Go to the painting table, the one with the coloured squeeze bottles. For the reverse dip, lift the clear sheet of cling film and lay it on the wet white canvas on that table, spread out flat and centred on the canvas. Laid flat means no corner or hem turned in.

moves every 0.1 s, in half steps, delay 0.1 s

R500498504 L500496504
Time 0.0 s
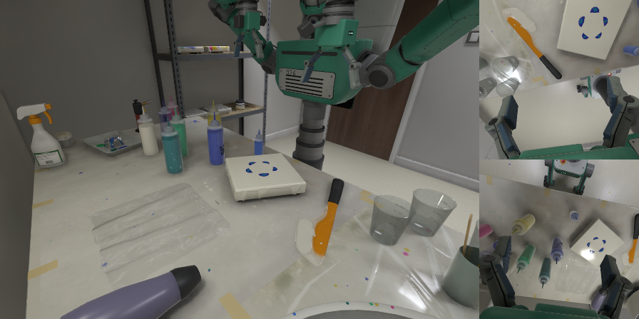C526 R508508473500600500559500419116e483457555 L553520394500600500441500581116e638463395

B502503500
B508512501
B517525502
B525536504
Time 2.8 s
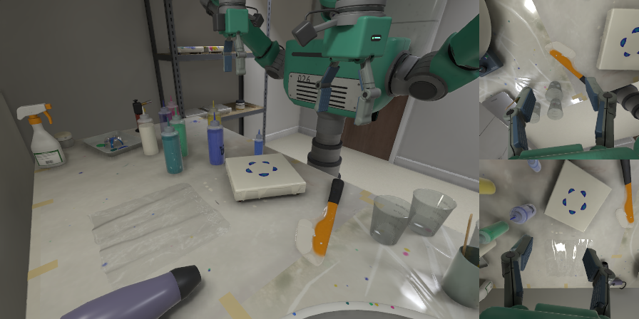C526 R495513415500600500538500408071e483461500 L540524347501600500462500592071e627462348

R429538471500538502493 L415526516500536502493e412524504
R431546473500536502500 L417530515500536502500
R433550473498536502492 L419532515500538502492
R435554475498538500500 L421538515498538502500
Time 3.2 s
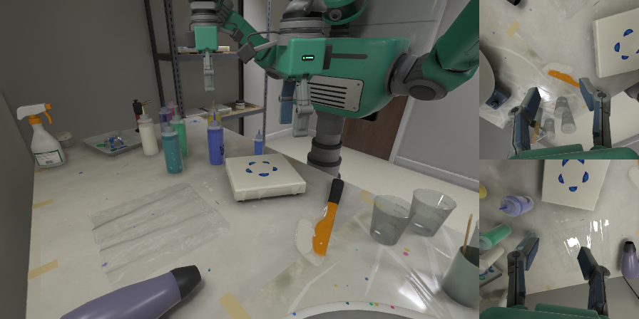C526 R477524407500600500508500400052e480469492 L519531350501600501492499600052e604467349

R439558477498538500492 L423542517498536502493
R445564480500536502500 L427548515500536502500
R449568482500536502493 L429552515500538502492
R455572482498536502500 L432556513498538502500e427558515
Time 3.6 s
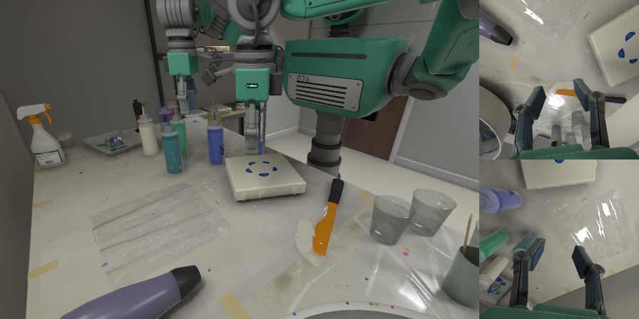C526 R465539402501600501480501402037e478479486 L503542353501600501520499598037e587475353

R459576484498536502494 L438562513498536500494e431562517
R465578487498536500500 L444568510500536500500e435564519
R468580489498538500500 L448570510500536502500e441564520
R472582491500538502500 L454574510498536502500e447566520
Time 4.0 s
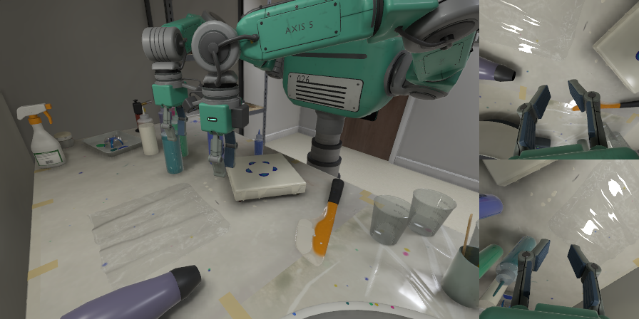C526 R456556398501600500454500411031e477489480 L490557355501600501546499589030e574488357

R478584493500536502500 L462578508498538502500
R482584493498536502500 L468582507500538502500
R486584495498536500497 L474582505500536502500
R490578498500532500497 L480576505498532502500
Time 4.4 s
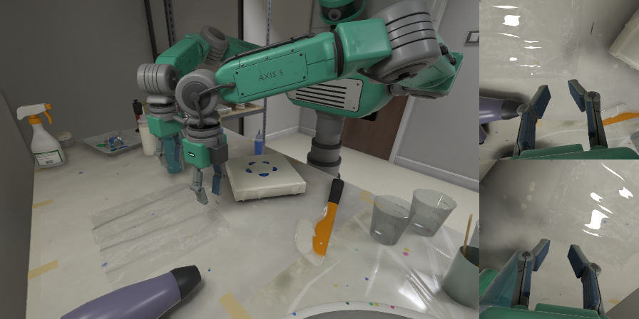C526 R451575396500600500432500427031e477501476 L482575356501600500569499573030e565501360

R494566500500528500500 L488564504498528500500
R498544500498520502500 L494544504500520500500
R500526502498512502500 L500526502500512502500
R502510502500506500500e511514488 L502510502
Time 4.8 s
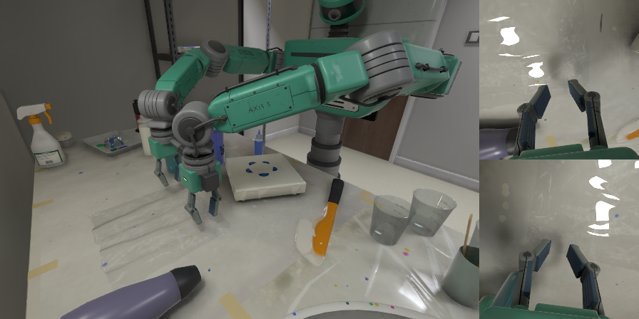C526 R450586396500600500422500438028e478507474 L480586356501600500579499562030e562508363

hold
hold
hold
hold
hold
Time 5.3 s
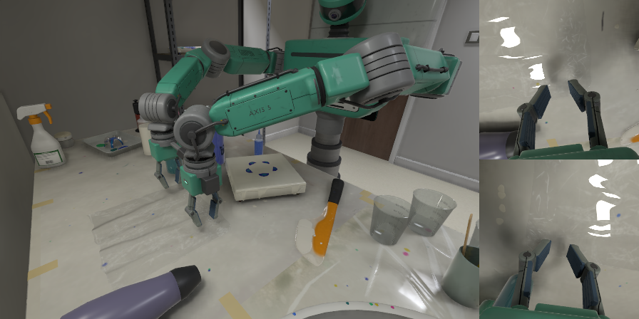C526 R450587395500600500420500439028e478508473 L480587356500600500579500561031e562508362

R502494504 L504494502
R502492506 L504492504
L504494504
hold
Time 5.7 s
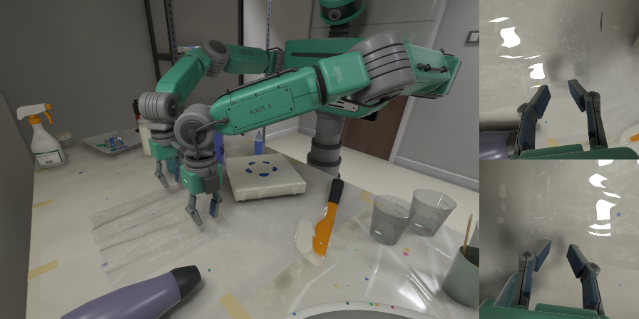C526 R450586396500600500420500439028e478507473 L480586357500600500579500561030e563508362

hold
R504514502500500500503 L504514500
R504528502 L504528500e492538502
R504534502 L502532502e490536506
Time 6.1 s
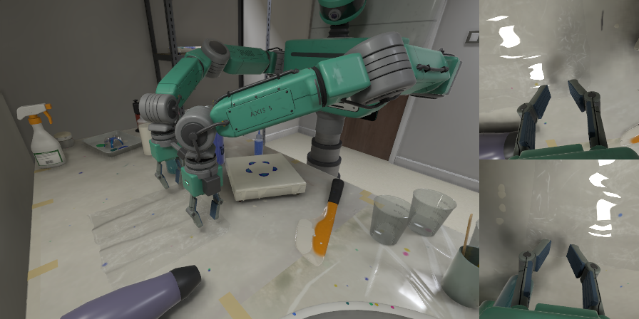C526 R451590396501600500420500439028e478509473 L481589357500600500579500561030e562510362

R502526502 L502526502e492526508
R502518504 L502518504e492522508
R502512504500500502495 L504512502498500500495
R502510504 L504510502
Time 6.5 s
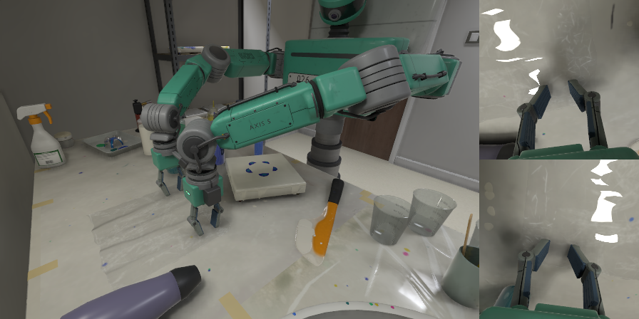C526 R450594396500600500420500440031e479512472 L481594356500600500579500561030e562513362

R502512504500500500490 L502510500500500500490
hold
R502512504500500500496 L502512502500500498497
L502510502
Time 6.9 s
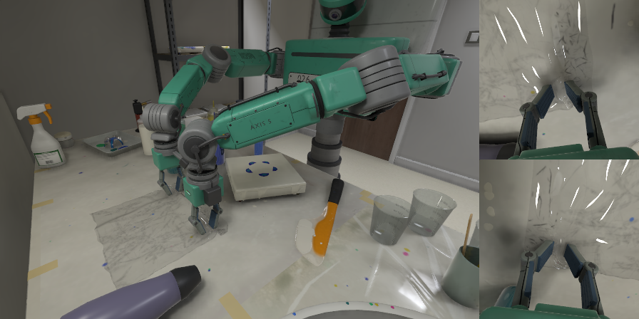C526 R451594396500600499420499440017e478512472 L480594356499600499579501561017e562514363

R500510504502500498496 L502508502500500498497
R500508502
R502506504502498500496 L504506500502500500496
R502508504
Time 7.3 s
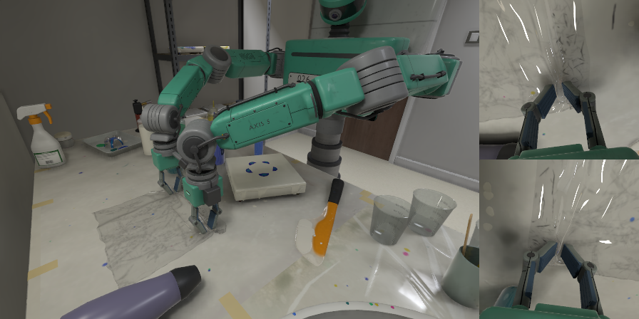C526 R450594396500600500420500439009e479513472 L480594356500600500579500561011e562514363

R502508504500500500497 L504508502500500500497
hold
R502510504500500500497 L502510502500500498497
R502508502 L502508500
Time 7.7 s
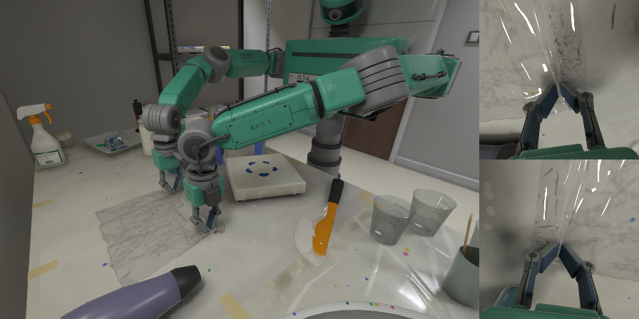C526 R450594396500600499420499439003e479512472 L480594357500600500579501561003e561514363

L504508500500502500495
R502508504502500500495 L504506500
L504506500500500498500
hold
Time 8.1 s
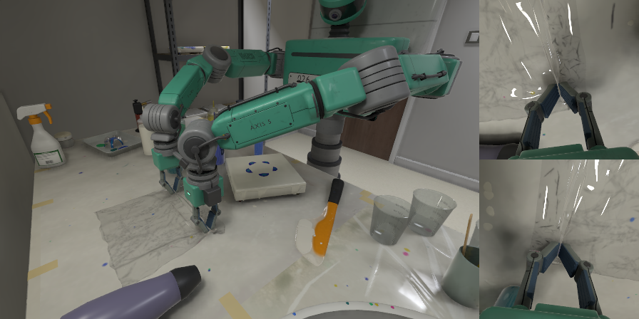C526 R450594396500600500420499439002e479512472 L481594356500600500580500561003e561514363

R502506504
L502506502500500500500
hold
R502504504 L504502502
R502500504500500498500 L504498500
R502494504502500496500 L502492500502500498500
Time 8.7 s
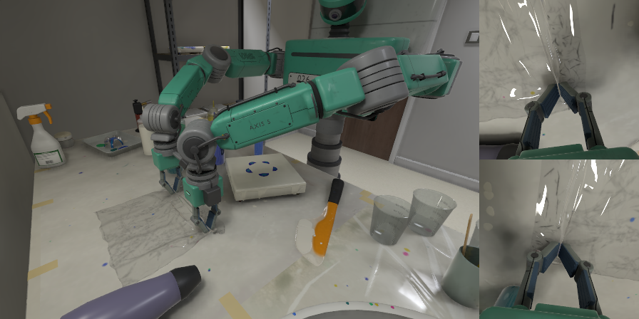C526 R450594396500600500420500439002e479512472 L481594357500600500579500561003e562513363

R502486504504500496500 L502484502504500496500
R502474502506500494500 L502476502504500494500
R502470502506500492500 L502470502506500492500
R502480504 L502478502
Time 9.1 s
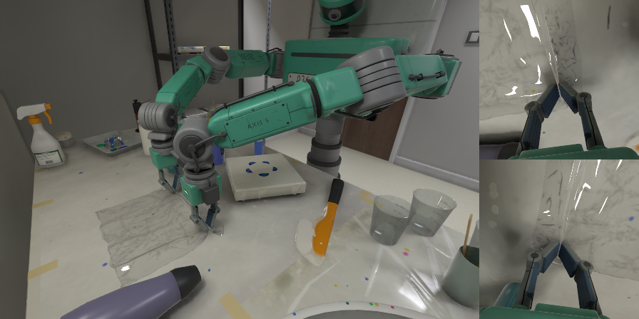C526 R450591395504600503421505440002e480514470 L480591356504600503579495561003e560513365

R502492504
hold
hold
hold
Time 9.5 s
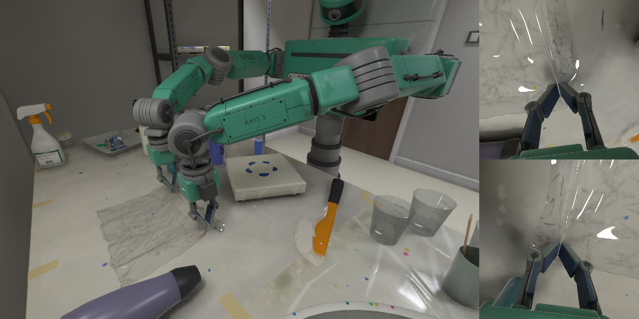C526 R450589395506600504421507440002e481514470 L480589356505600504579493561003e560513365

hold
hold
R502498506
hold
hold
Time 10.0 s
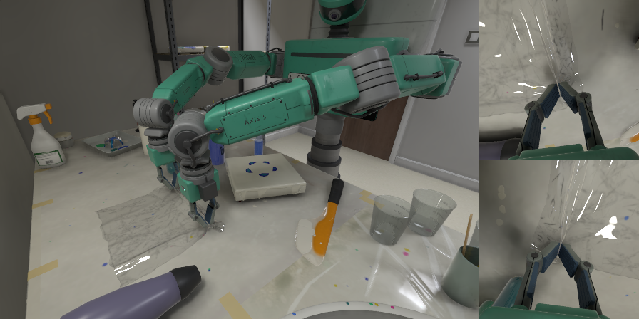C526 R450590396506600504421507440002e480514470 L480589356505600504579493561003e560513365

hold
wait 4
R506482506502500498500 L506482506500500498500
R512464509504500496500 L510466508502500496500
R521442515506500492500 L519442513508502492500
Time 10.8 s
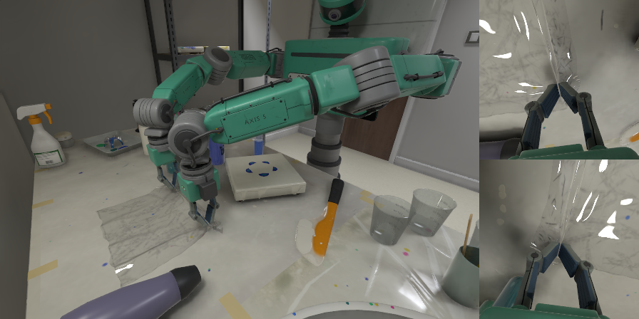C526 R451588396507600505421508440002e480512470 L481587357506600504579492561003e560511365

R529428523509502486500 L527428517511504486500
R541426532515506479500 L535426523515506479500
R554436540517510477500 L539434528517510475500
R566448545517514477500 L547448532515514475500e494502508
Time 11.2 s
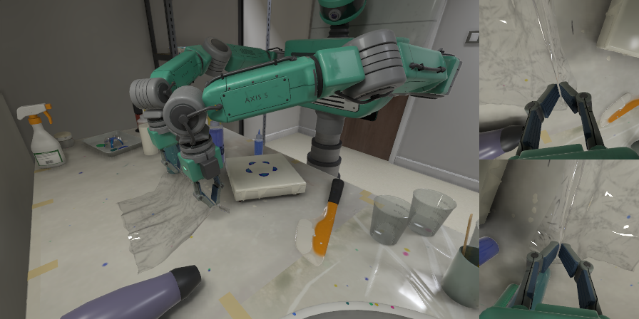C526 R456575400516598511421519442002e479506472 L485575359516598511580481558003e560507365

R574462551515516477500 L554462536513516479500e504494494
R584476555511518482500 L558476536511518482500e515490487
R588486556507520486500e472462553 L558486538507520486500e515488483
R588494556506522490500e476460553 L558494540504520492500e525486477
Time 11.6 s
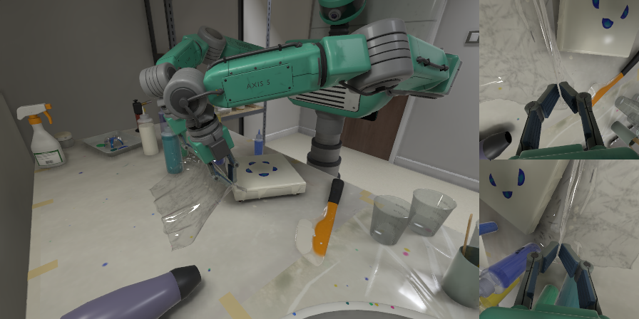C526 R474567411533593518419537456002e473494484 L497567367534592518582462544003e564502362

R590498554502522494500 L560498540502520496500
R592502552500520498500 L562502539502518498500
R590504550500518500500 L562504539500516500500
R588504548500516498500 L564504539500514500500
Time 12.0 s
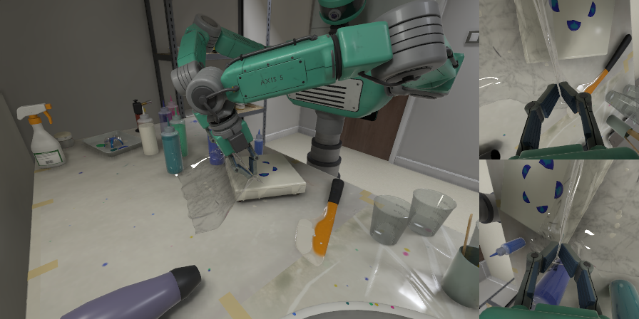C526 R493567422538592513414540469002e470485495 L510567376538591513586459531003e572496355

R586504546500514498500 L566504537502512500500e531490475
R580504541 L564502535502508500500e531496475
R574502535500506500500 L563502531500506500500e529494479
R567504529 L563504527
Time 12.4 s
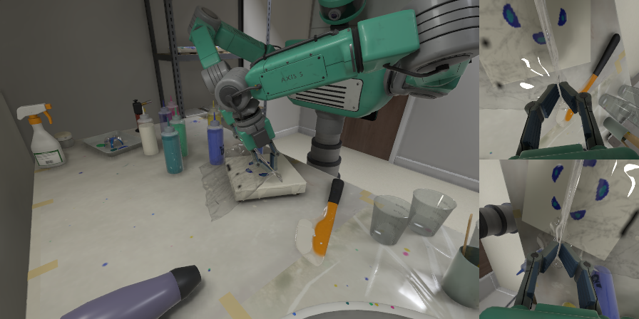C526 R510569431539591510412540475002e470479499 L523568383539592510588460524003e580492350

R561508523 L561508523
R549518518498500506500 L549518518498500506500
R537528512497500516500e531474469 L537528512497500514500
R528536509493500526500e550458456 L528534509493500524500
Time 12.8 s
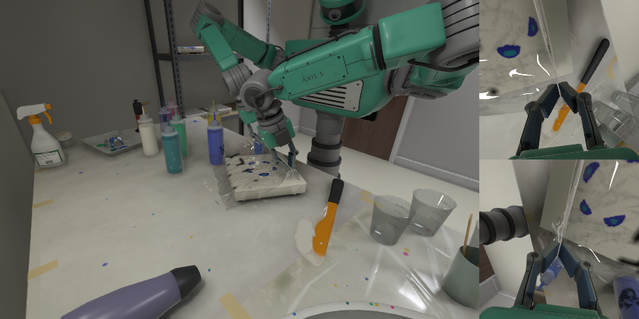C526 R522572436536593509410537476002e475475495 L535572388536593509590463524003e586491346

R524538507491500532500e570448447 L522538507491500532500e539504476
R518534507490500536500 L518536505491500536500
R512530505489500534500 L512530503491500536500
R508520504493500528500 L506518504493500530500
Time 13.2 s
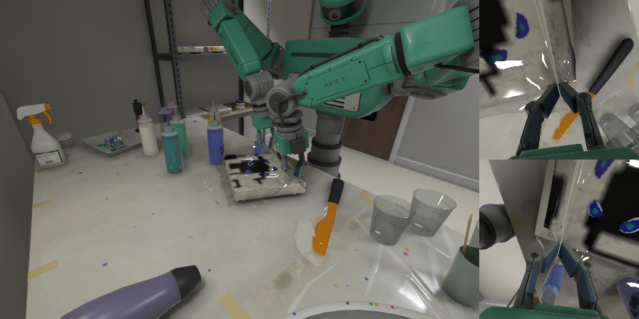C526 R526580437513599503404513475002e493463484 L539580389513599503596486525003e594490341

R504512504495500520510 L504512504495500520510
R502508504497500512509 L502504504496500510509
R502506504498500504519 L502504504498500502519
R504506504 L504504504500500500500
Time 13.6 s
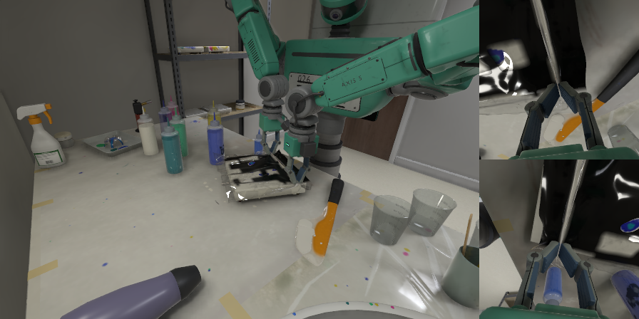C526 R527582437499600499403499475002e504458479 L540582389500600500597500525010e597489341

R506506506502500498528 L508504504500500498520
R510506506 L512504503500500498500
R512504505 L510504504
R510504506 L510504504
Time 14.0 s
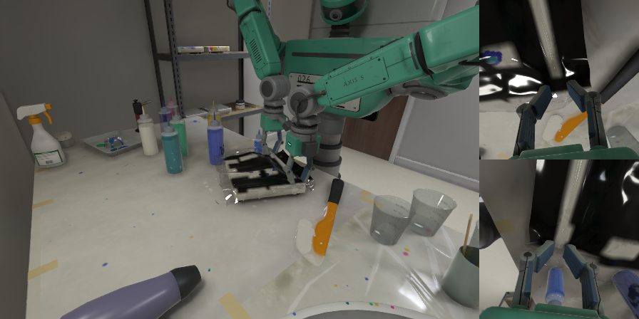C526 R529582438500600500403500475027e505458479 L541582390499600500597501526029e598489340

R510504506 L512504503
R508504506 L510504504
R506504504 L508504502
R504502504
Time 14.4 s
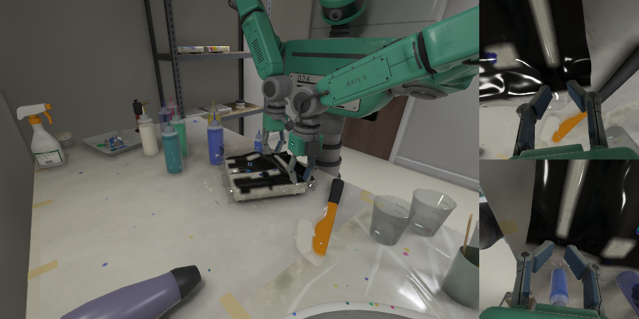C526 R530582438500600500403499475026e506458478 L543582390499600500597501525029e599488340

hold
hold
hold
hold
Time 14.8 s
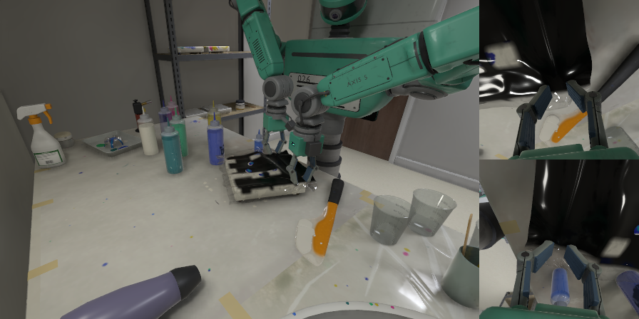C526 R530582438500600500403500475026e506457478 L543582390499600500597501525029e599488340

hold
L502502502
R502492502 L502492502
R502478504 L502478502e506496498
R502452502 L502452502e516484499
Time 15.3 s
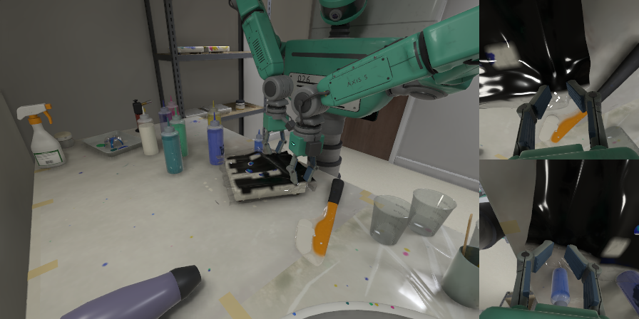C526 R531581438500600500403500475028e505457479 L543581390500600500597500526031e599488340

R504430504498500500518 L504430504500500500518e524470503
R508412506 L508410506e532462505
R514402507500500500538 L512400507500500500538e540458504
R520404509 L520404509e540460506
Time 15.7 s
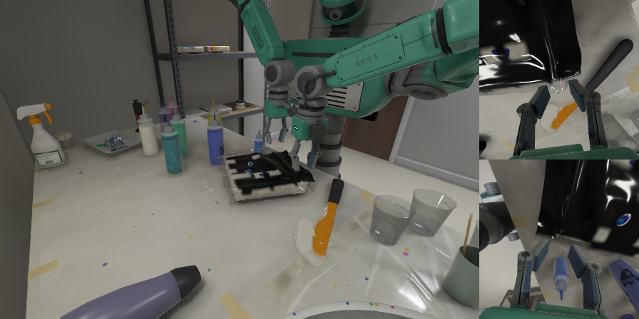C526 R532566438500600499403499475032e503449492 L544566390499600500597501526032e607479341

R526414509 L526416511e538468506
R524438507 L524438509e530478505
R516462505 L516462505e518488503
R506482504 L506482502500500498500e506496500
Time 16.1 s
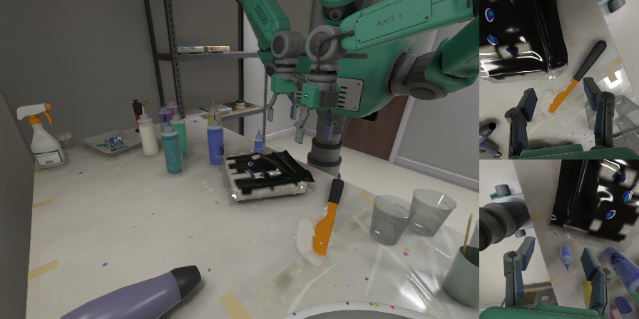C526 R537550440499600499403499475070e504445499 L549550392499600500597501526070e614474342

L502492502e500502500
hold
R502498502
hold
